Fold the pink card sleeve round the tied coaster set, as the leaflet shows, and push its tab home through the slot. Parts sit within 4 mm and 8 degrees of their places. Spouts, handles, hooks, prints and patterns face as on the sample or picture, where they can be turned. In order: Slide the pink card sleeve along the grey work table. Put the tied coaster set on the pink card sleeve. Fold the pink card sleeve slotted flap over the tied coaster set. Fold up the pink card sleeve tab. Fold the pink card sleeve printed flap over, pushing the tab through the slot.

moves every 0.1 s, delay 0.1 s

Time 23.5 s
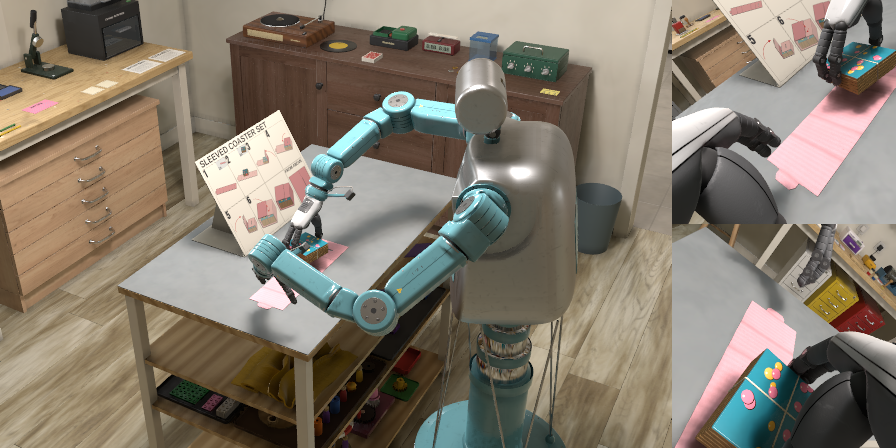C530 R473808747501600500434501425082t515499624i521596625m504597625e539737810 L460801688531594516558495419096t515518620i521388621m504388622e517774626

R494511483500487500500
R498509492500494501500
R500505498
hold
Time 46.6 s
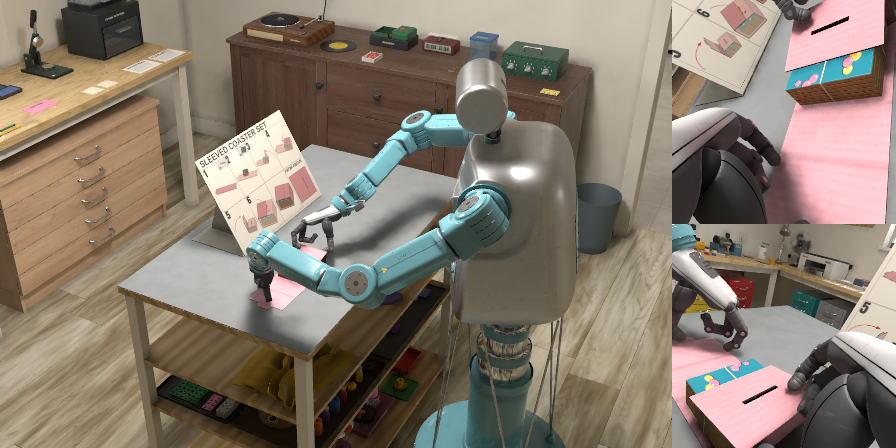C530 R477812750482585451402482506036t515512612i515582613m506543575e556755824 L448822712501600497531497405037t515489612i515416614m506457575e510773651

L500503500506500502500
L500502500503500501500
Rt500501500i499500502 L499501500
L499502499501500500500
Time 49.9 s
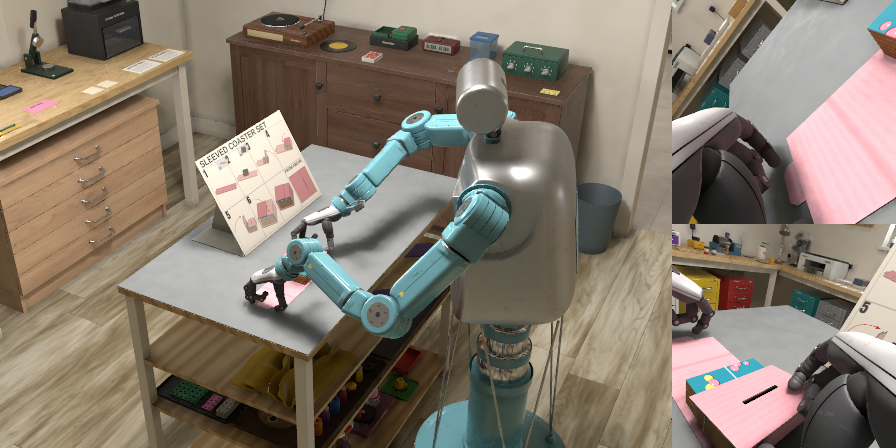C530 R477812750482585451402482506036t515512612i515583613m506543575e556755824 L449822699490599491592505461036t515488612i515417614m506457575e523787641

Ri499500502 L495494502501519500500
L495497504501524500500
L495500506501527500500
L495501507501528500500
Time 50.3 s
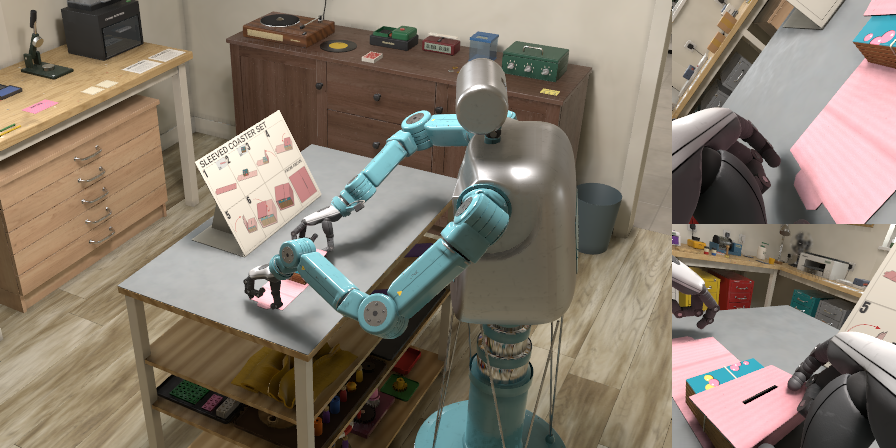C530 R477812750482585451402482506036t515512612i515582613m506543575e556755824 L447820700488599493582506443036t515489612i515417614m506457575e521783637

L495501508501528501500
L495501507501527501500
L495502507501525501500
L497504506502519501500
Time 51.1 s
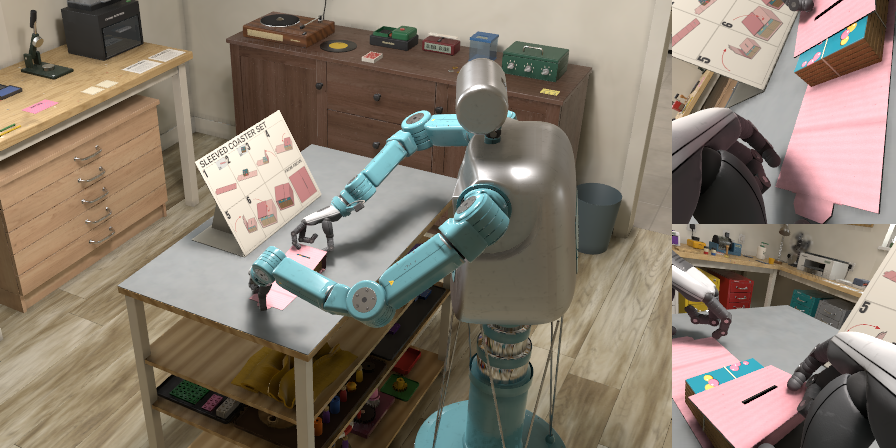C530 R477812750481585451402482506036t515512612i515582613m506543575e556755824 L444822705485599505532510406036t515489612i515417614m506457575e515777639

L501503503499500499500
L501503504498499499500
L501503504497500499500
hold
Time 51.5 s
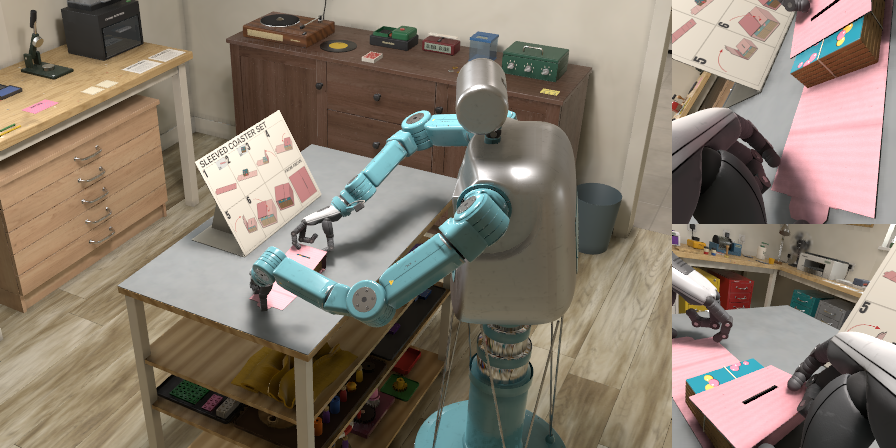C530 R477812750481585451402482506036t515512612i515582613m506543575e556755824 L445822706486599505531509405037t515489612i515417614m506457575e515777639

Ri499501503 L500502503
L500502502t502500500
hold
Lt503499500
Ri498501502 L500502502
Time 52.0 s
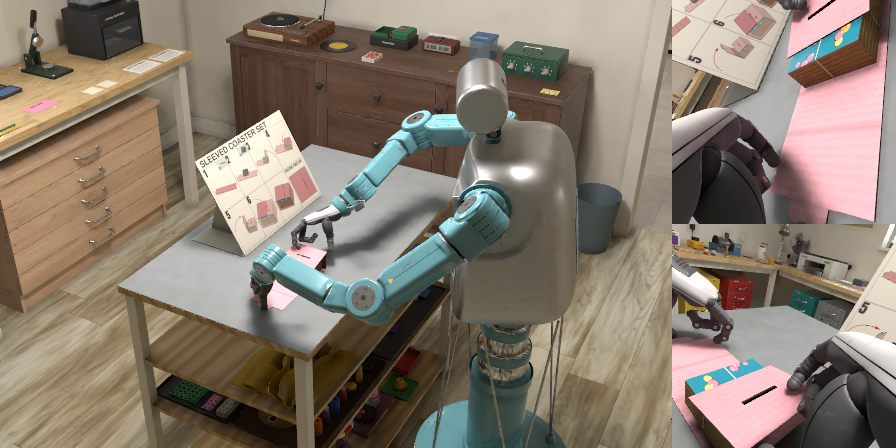C530 R477812750481585451402482506036t515512612i515582614m506543575e556755824 L445822706486599503531507405037t514489612i515417614m506457575e514777640

Ri498501501 L500502503498499499500
L500503504496499498500
L500502504496500497500t504499500
L500501504496500494500
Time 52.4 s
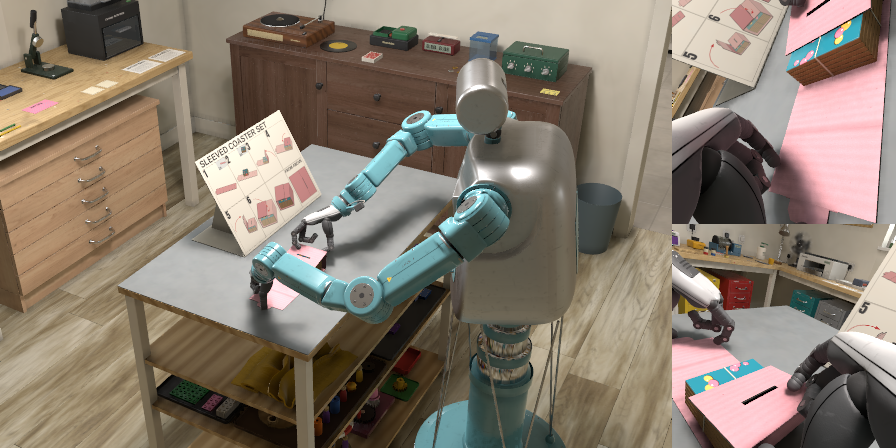C530 R477812750481585451402482506036t515512612i515582614m506543575e556755824 L445823706487599500532504405037t514489613i515417614m506457575e513776641

L499501504495500489500i501500500
Rt501499500 L500501505495499488500t504498499
L501501505494499491500
L502501505495500494500
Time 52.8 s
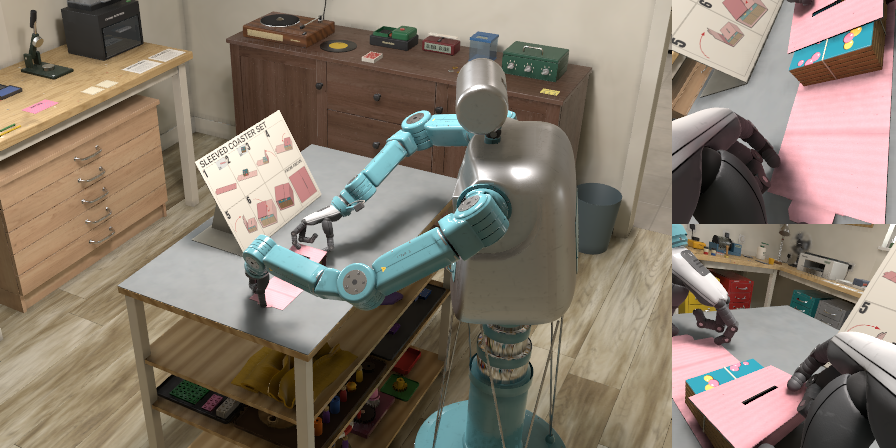C530 R477812750481585451402482506036t515511612i515582613m506543575e556755824 L445822707500600492532493405037t514490613i515418613m506457575e509771648

Lt504497499
Ri499501501
hold
Li500499501
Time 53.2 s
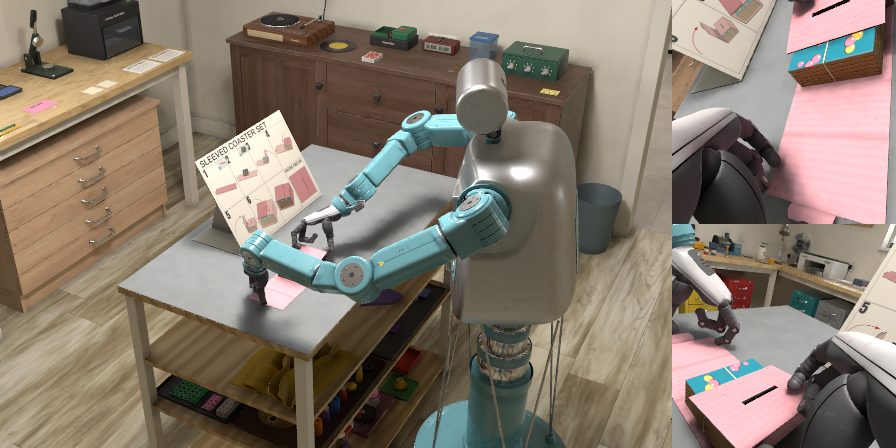C530 R477812750481585451402482506037t515511612i515582613m506543575e556755824 L445822707503599489531488406037t514489613i515418613m506457575e508769651

Rt500501500i499501502 Lt505497499
L502502505498499499500
L503501507496499498500
L504501509
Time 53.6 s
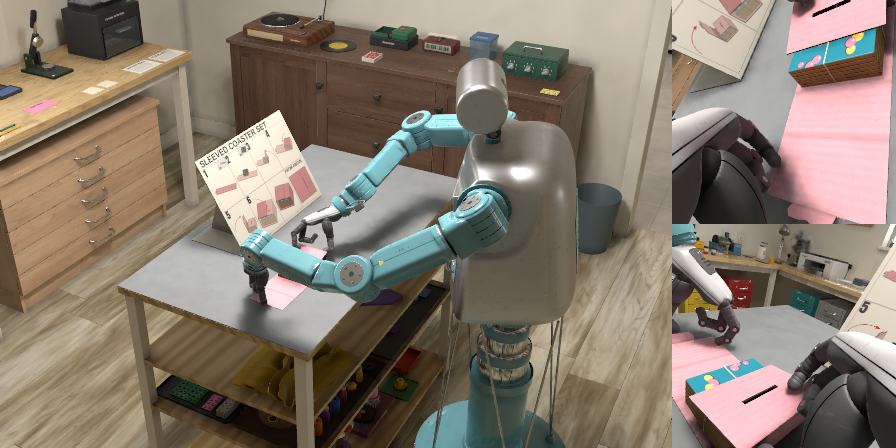C530 R477812750481585451402482506036t515511612i515583613m506543575e556755824 L446821707504599487531486406037t515489612i515418614m506457575e508768651

L504502509
L503503507502500501500
L503503505506500502500t501500500i500500499
L503503504509500503500t499500500
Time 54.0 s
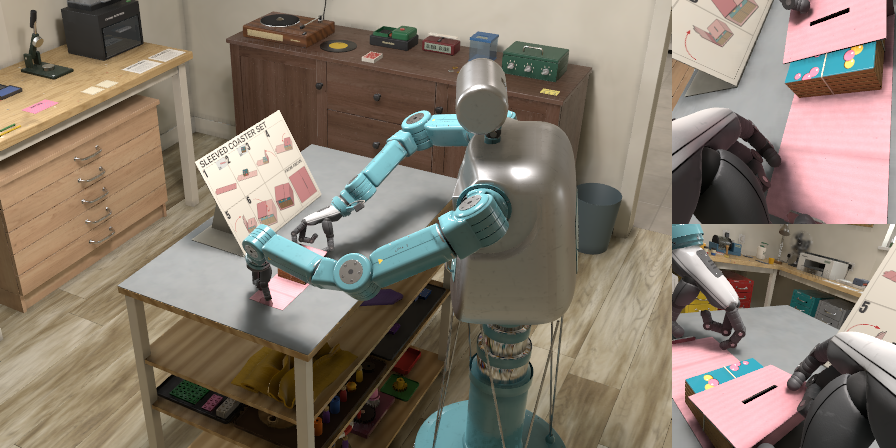C530 R477812750481585451402482506036t515512612i516583613m506543575e556755824 L447821711504599487531486406035t519487611i515417614m506457575e508768653

Ri498501502 L503503503511500504500
L501503502510500504500t498501501
L500503500508500502500t498501501
L499503500505500501500t498501501
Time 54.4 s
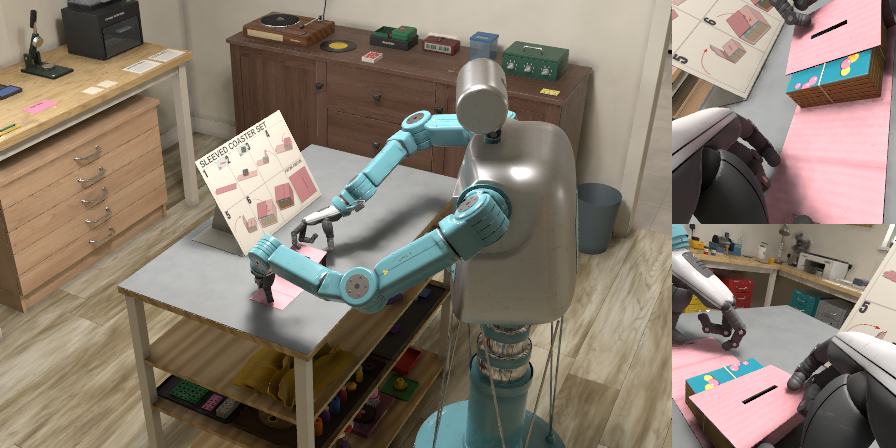C530 R477812750481585451402482506036t515512612i515583613m506543575e556755824 L448822712499600501531501405035t517487612i515417613m506457575e511774648

Lt498501501
L499502500501499500500t498501501
Ri498500502 L499503499502500500500t498501501
hold
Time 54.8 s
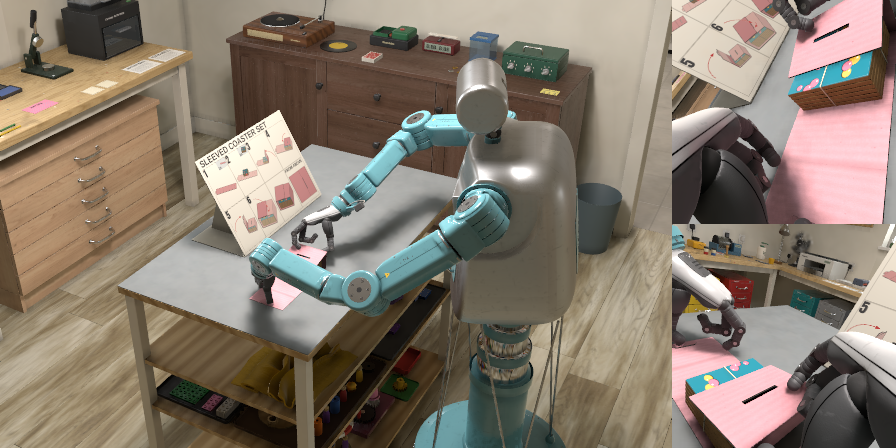C530 R477812750481585451402482506036t515512612i515583613m506543575e556755824 L448822712498600505532505405036t516488612i515417613m506457575e512775646

L499504499501500500500t498501500
L499504499499500500500
L499502500
L499497500498500499500
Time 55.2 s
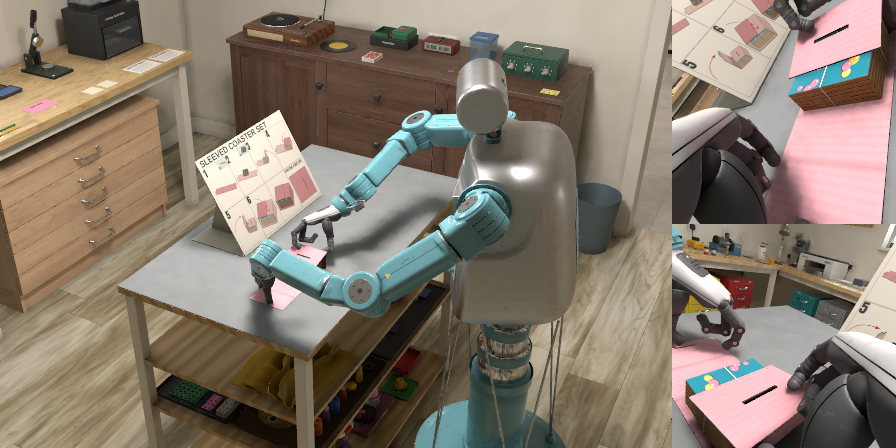C530 R477812750481585451402482506036t515512612i515582613m506543575e556755824 L448822712498600505531506405036t515488612i515417613m506457575e512775646

L499492500498499499500
L500489498498495499500
Rt500499500 L500489495499490500500t501500500
L500492492500486500500
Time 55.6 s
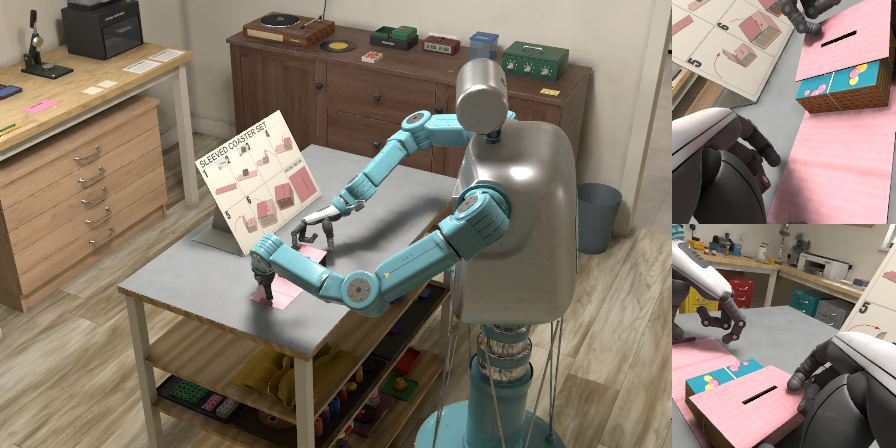C530 R477812750481585451402482506036t515511612i515582613m506543575e556755824 L449818712499600503536503407037t514489612i515417613m506457575e512774645

L500496489501483500500
L501498489501481501500
Rt500501500 L500499490500481502500e509506484
L500501491499481503500
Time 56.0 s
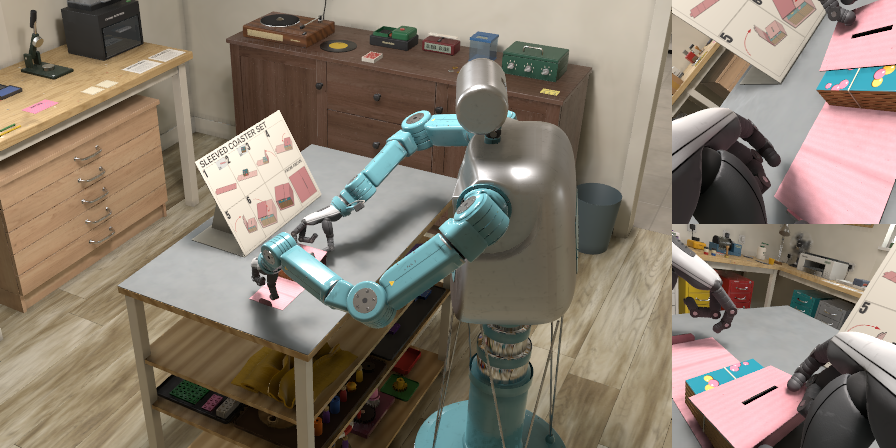C530 R477812750481585451402482506037t515511612i515582613m506543575e556755824 L449816707497600503558504419037t515489612i515417613m506457575e515777638

L500503491497482503500
L500504491496482503500
Ri499501501 L499504491496481503500
L499505492496482503500
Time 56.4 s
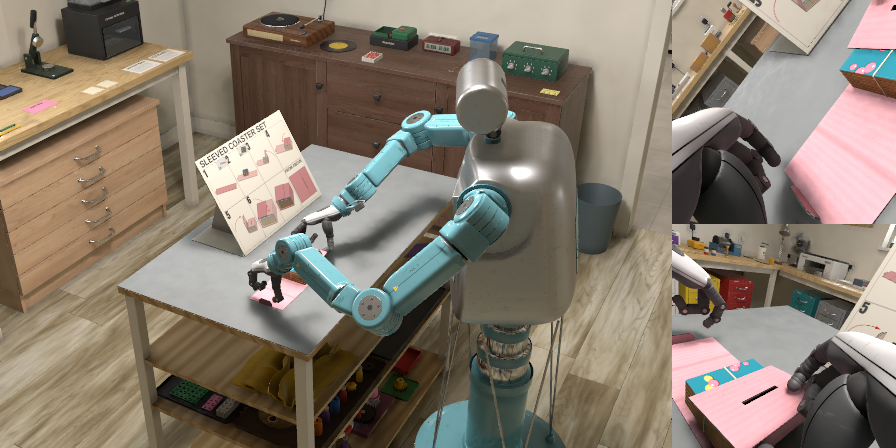C530 R477812750481585451402482506036t515511612i515582613m506543575e556755824 L449817704492600498575505434037t515489612i515417613m506457575e518780635

L499506492497483502500
L499510494498485501500
L499513496499487501500
L499513498499492501500
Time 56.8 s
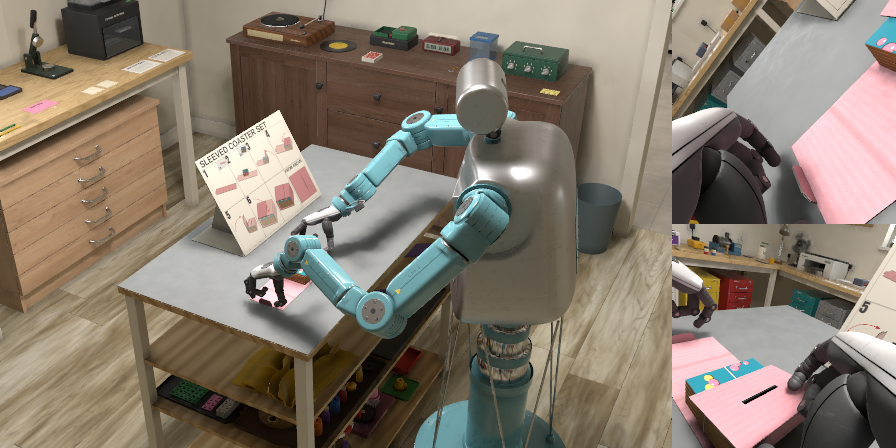C530 R477812750481585451402482506036t515512612i515583613m506543575e556755824 L449819700490599492589505455037t515489612i515417613m506457575e521783637

L499510500
L499505501500499500500
hold
hold
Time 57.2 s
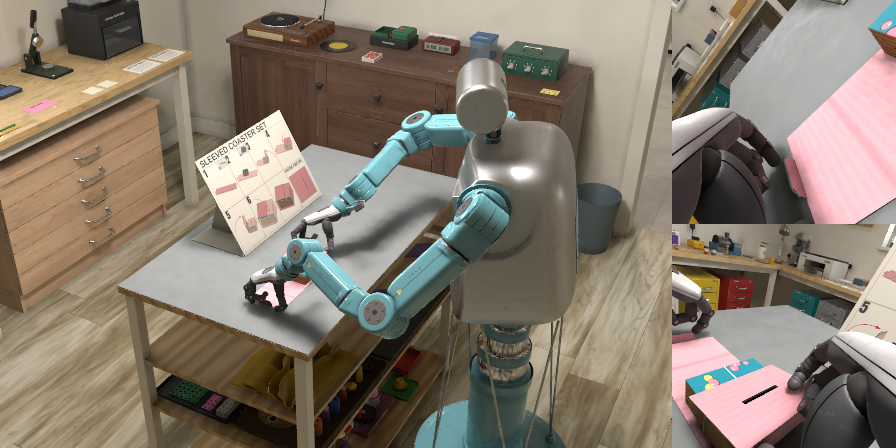C530 R477812750481585451402482506036t515512612i515583613m506543575e556755824 L449823699490599491592506462037t515489612i515417613m506457575e522785639

Ri498500502 L500502502
L501502503t501500500
L501502504
L501501504
L501500503500500498500
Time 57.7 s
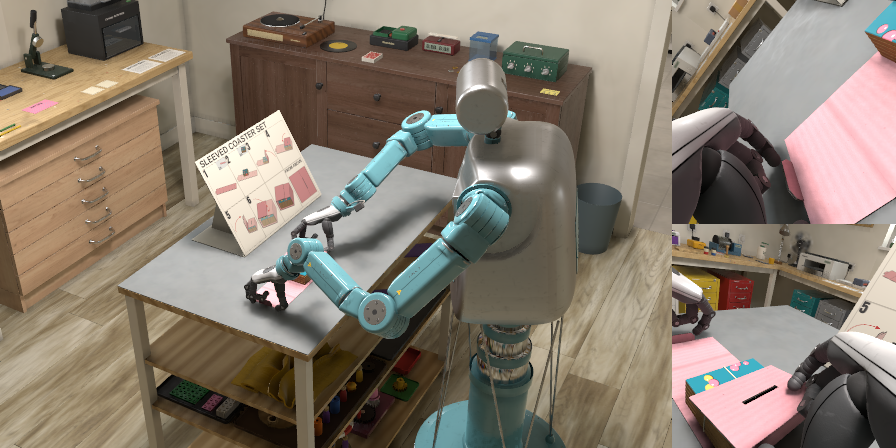C530 R477812750481585451402482506036t515511612i515582613m506543575e556755824 L449823700490599491592505462036t514489612i515417613m506457575e522785639

L500499502501500497500t503500501
L499497502504501493500
Rt501500500i499501502 L498496501506502489500t505500500
L498496502507503485500t505501500
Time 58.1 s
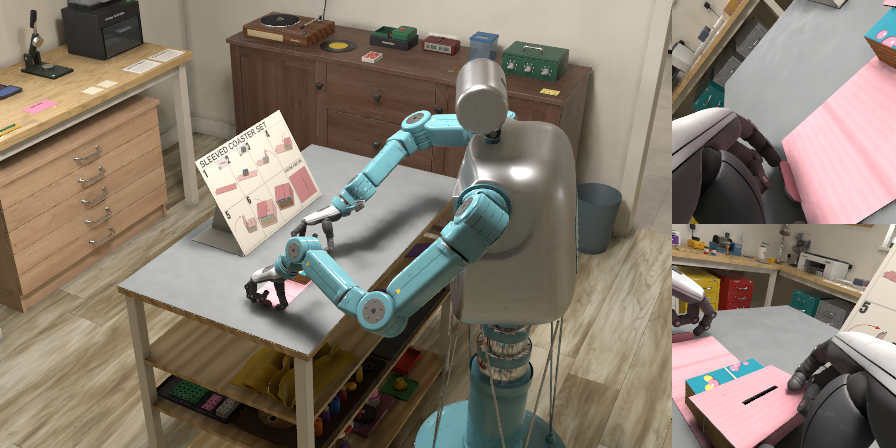C530 R477812750481585451402482506036t515511612i515582613m506543575e556755824 L450822701495600493592502461036t513488612i515417613m506457575e521784640

L498495503507503484500
L499493504507504487500t505501500
L500491504507506490500
L502489503507508492500
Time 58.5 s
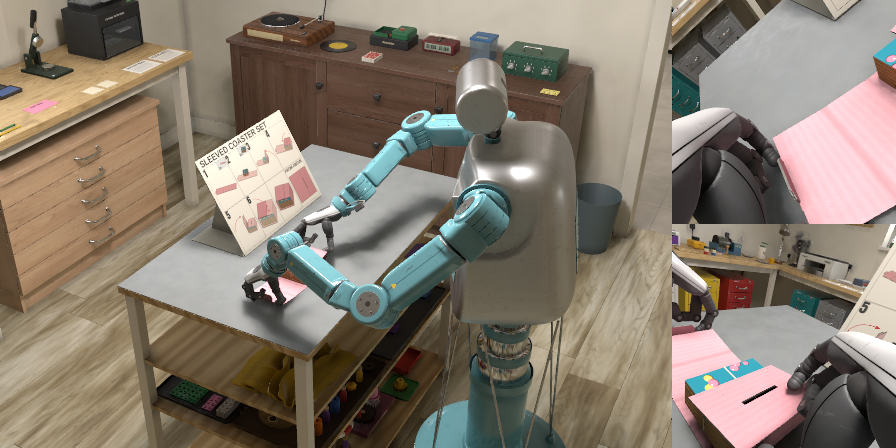C530 R477812750481585451402482506036t515511612i515582613m506543575e556755824 L450820701515599502589487456037t514489612i515417613m506457575e517780642

L503488502507508494500t505500500
L502491501505505497500
hold
Lt500500501i500502501
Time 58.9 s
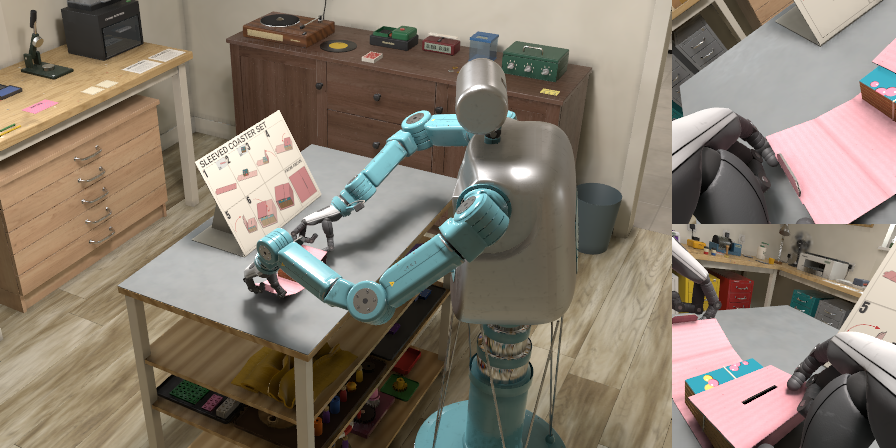C530 R477812750481585451402482506036t515511612i515582613m506543575e556755824 L451815702524597509583484446037t518489612i515417613m506457575e515778641

hold
Lt499500500
L500497501502502499500t499500500i501502500
L501490504505504498500t498500499
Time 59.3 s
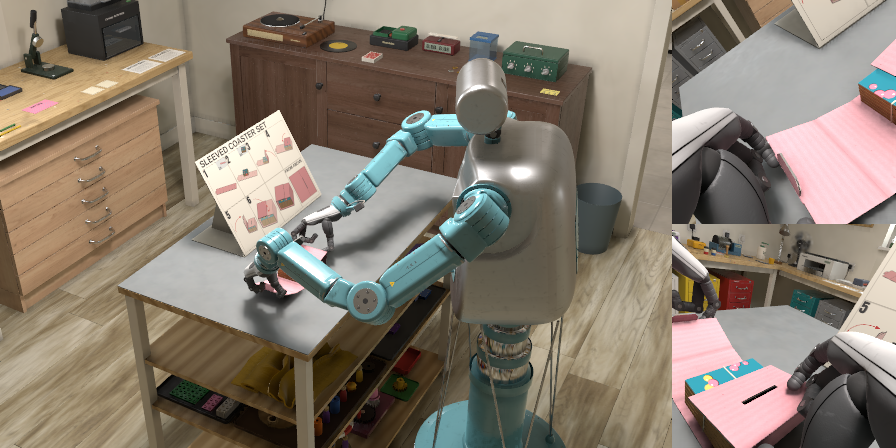C530 R477812750481585451402482506036t515511612i515582613m506543575e556755824 L451815702524597509583485446037t518489613i514417614m506457575e515778641

L503483507508505497500t498500500
Ri498501502 L505480511509503496500
L507480514509502496500t499500500i501501500
Rt501500499 L509481517508500497500
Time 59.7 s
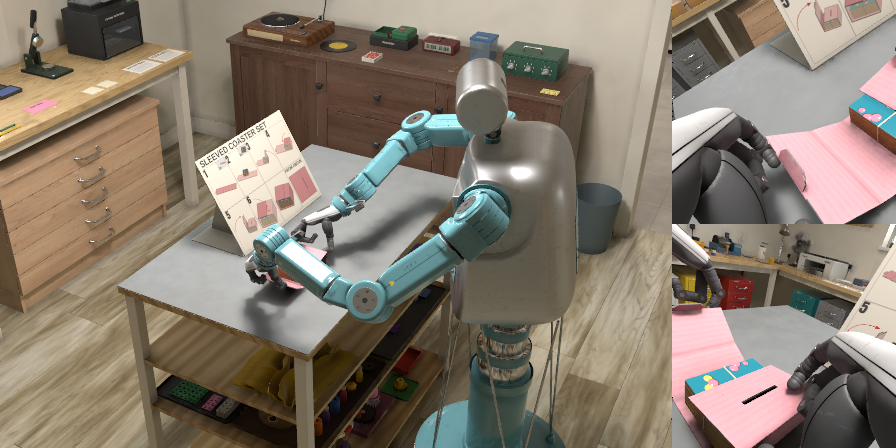C530 R477812750481585451402482506036t515511612i515582613m506543575e556755824 L453809705528594517579487440036t516489613i515418614m506457575e514777641

L511483520506500497500
L512484523505500497500
Rt501500500 L513486526504499497500
L514489528503499498500
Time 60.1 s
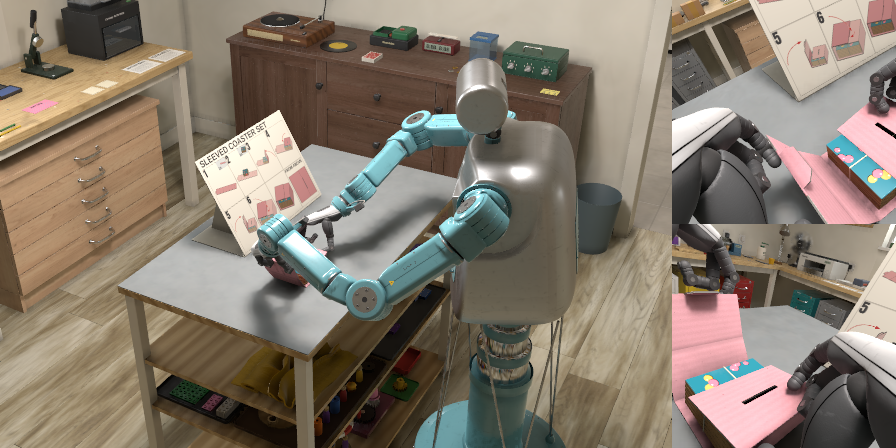C530 R477812750481585451402482506036t515511612i515582613m506543575e556755824 L458801714532591526579490439036t516489613i515419614m506457575e514777644

L515494527502500498500
L514499526503500497500i500499500
Rt501500501 L512505524504500497500
R501509499 L511508521504500497500
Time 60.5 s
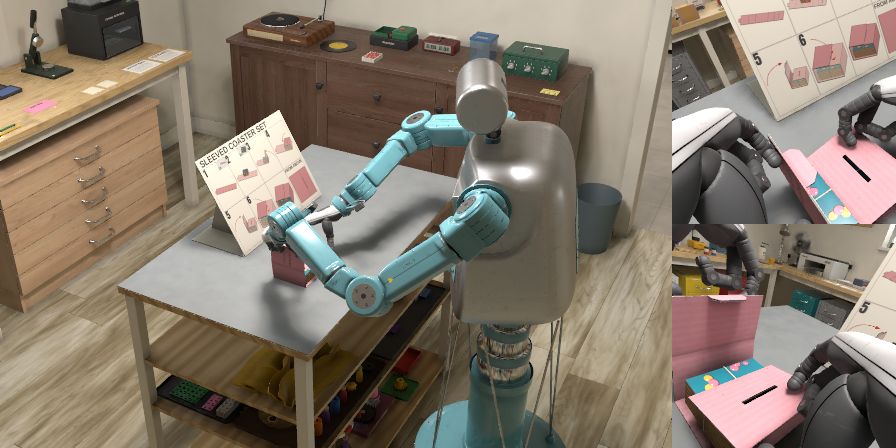C530 R477812750481585451402482506036t515511612i515582613m506543575e556755824 L463797724535589529579489439036t516489613i516419614m506457575e514779649

L509510517503499498500
L507510514
L505511511
Ri498501502 L504513509
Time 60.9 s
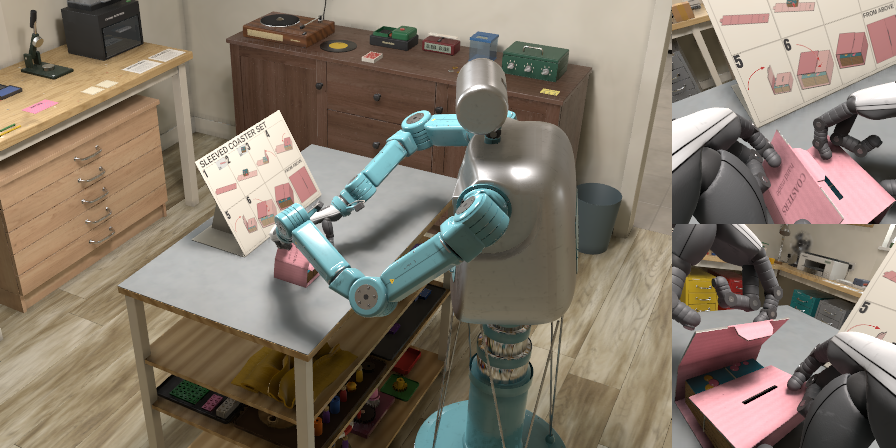C530 R477812750481585451402482506037t515511613i515582613m506543575e556755824 L469800733537586534579490440036t515488612i516418613m506457575e517782653

Rt500501500 L503513507
L501511504
L500509502i499499500
L499507501
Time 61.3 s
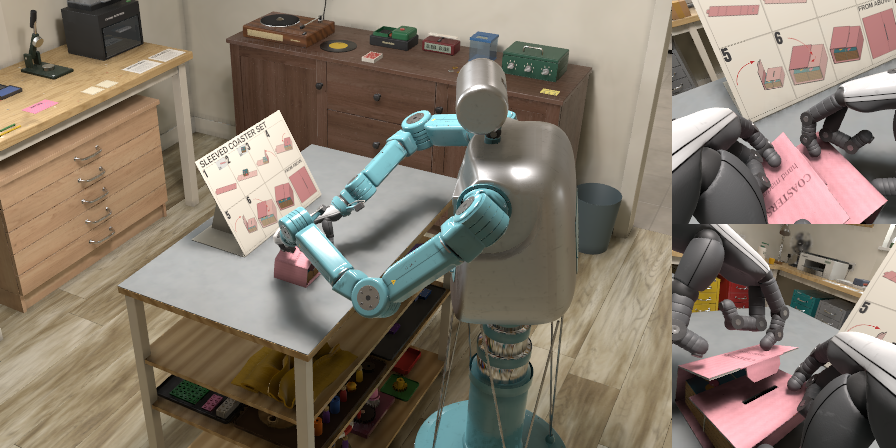C530 R477812750481585451402482506036t515511613i515583613m506543575e556755824 L470804736537586534579490439036t515488612i516418613m506457575e518784654

R500507499
R500504499499501497500 L499502500
R499502499
R499503500500501498500t501500499
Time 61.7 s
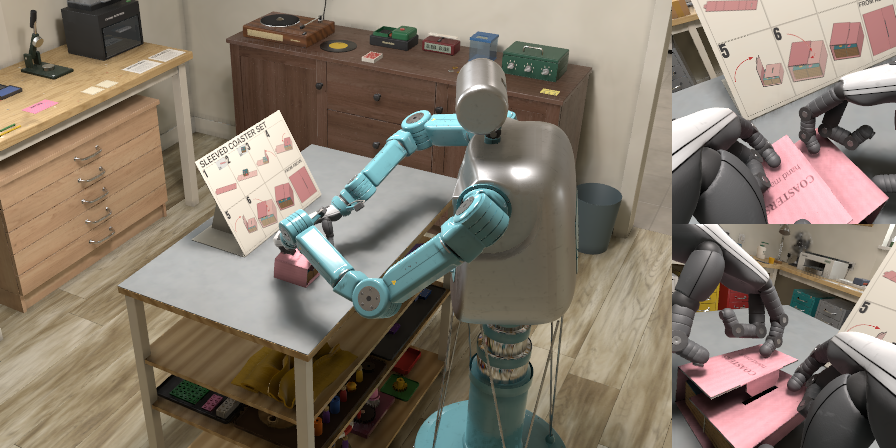C530 R477812750482585451402483507036t515511613i515582614m506543575e556755824 L470806736537586534579490439036t515488612i515418613m506457575e519784654

R499503500 Li500499500
hold
Rt502501500
Ri500501500
